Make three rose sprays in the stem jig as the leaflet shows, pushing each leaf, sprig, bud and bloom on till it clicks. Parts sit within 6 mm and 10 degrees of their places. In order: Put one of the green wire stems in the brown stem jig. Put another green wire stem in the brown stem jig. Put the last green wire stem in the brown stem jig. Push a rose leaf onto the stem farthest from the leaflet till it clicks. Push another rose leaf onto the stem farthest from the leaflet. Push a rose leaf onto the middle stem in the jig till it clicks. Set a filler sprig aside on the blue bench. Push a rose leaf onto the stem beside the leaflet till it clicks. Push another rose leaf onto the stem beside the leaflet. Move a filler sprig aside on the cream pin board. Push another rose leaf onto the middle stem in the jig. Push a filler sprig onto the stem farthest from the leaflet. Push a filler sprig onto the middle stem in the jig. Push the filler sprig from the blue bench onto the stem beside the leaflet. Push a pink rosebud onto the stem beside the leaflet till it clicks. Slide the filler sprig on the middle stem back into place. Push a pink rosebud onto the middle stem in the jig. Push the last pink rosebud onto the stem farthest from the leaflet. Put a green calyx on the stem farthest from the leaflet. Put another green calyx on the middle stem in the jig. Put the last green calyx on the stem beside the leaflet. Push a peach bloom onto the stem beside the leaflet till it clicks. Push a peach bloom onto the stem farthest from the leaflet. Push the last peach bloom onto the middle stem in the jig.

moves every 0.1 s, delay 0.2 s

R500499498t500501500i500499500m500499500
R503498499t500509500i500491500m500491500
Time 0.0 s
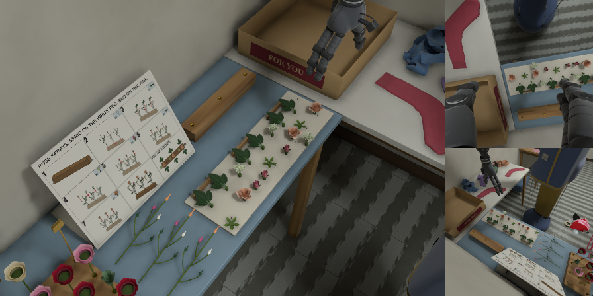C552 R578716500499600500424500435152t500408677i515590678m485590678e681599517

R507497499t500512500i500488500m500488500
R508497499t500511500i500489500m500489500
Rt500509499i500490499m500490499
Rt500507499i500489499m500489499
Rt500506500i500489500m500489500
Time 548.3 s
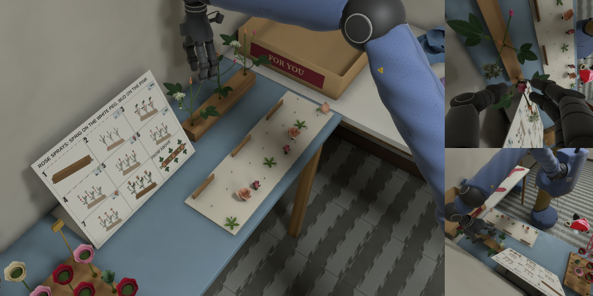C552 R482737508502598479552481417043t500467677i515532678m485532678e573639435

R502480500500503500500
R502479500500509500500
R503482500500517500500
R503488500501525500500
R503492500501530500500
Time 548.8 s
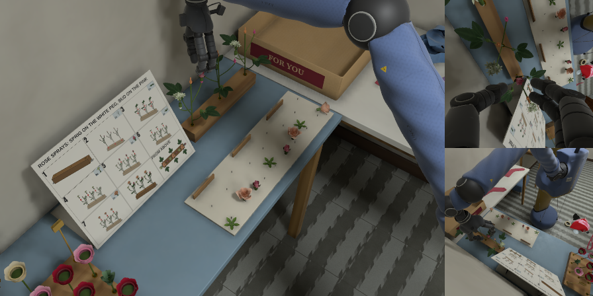C552 R482729508499598479541481411043t500467677i515532678m485532678e576636434

R503493500501532500500
R503493499501533500500
R503494499502533500500
R503493500502533500500
R504494500502532499500
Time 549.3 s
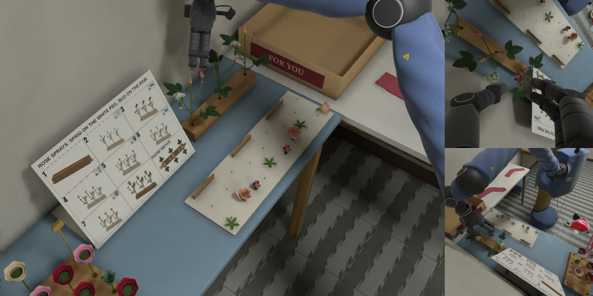C552 R482726509488598485484483403043t500467677i515532678m485532678e587633439

R504494501501532499500
R504496501501533499500
R505498501502533499500e506506509
R505499501502532499500e503506507
R504500500502532499500
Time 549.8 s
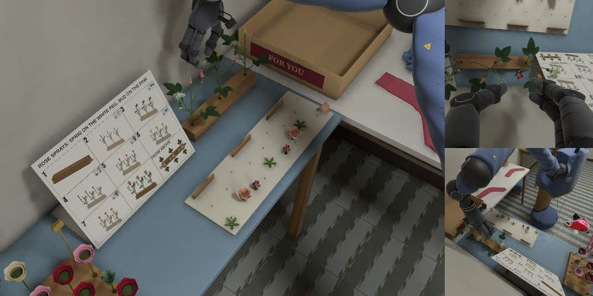C552 R484724510483599497432486428043t500467677i515532678m485532678e595634444

R504502501501532499500
R503503500501533499500
R503504500501533498500
R503503499502533498500
R502503499502532498500
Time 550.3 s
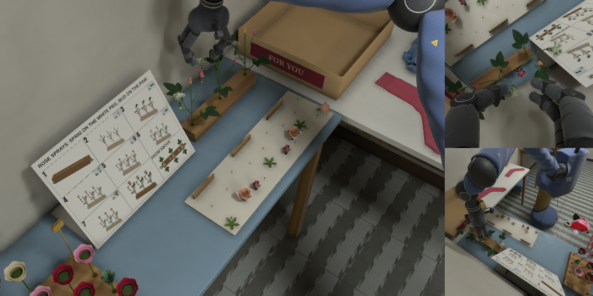C552 R485726511488599509402489485043t500467677i515532678m485532678e596637448

R503502500501532498500e477508497
R503503501501533498500e473502489
R503504501501531499500e472500486
R504506501501528499500e474503488
R506508503500521499500e480508496
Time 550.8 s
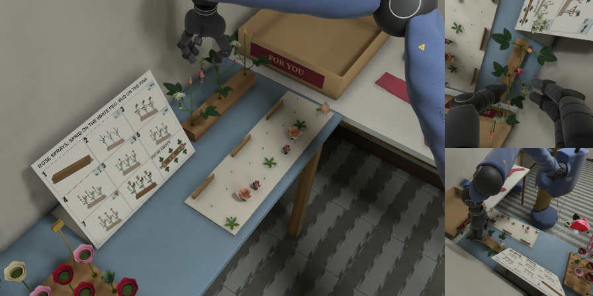C552 R486729512497599515408491537043t500467677i515532678m485532678e588637444

R506509504500512499500
R505507503500505500500
hold
hold
R502497498
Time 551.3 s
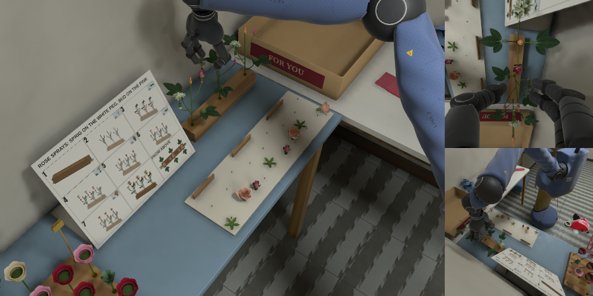C552 R488733514501599515418492556043t500467677i515532678m485532678e585639444

hold
hold
hold
R500498503500502500500
R498498508500503500500
R495498514500504500500
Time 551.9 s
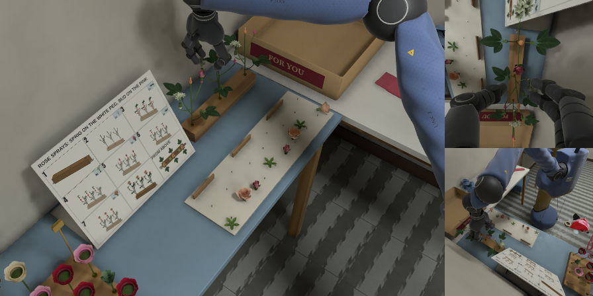C552 R488733514501599516418492556043t500467677i515532678m485532678e584639443

R494499518500505500500
R495502517501505500500
R497507513501503500500
R499512507
R501516502500501501500
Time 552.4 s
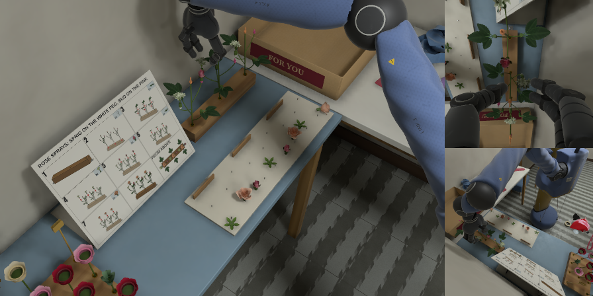C552 R484735522503599515422493563043t500467677i515532678m485532678e575645442

R502517499
R502515499
R502513498
R502512498
R501509498
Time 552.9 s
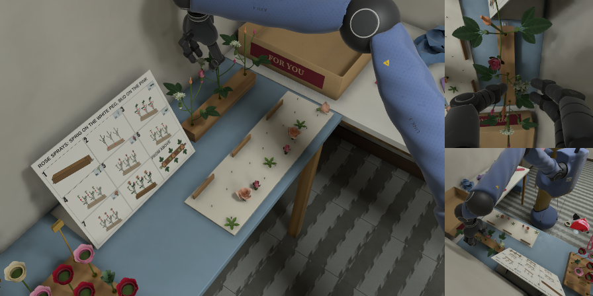C552 R484744523503599515423493564043t500467677i515532678m485532678e576649447

R501505499
R502502499
hold
hold
hold
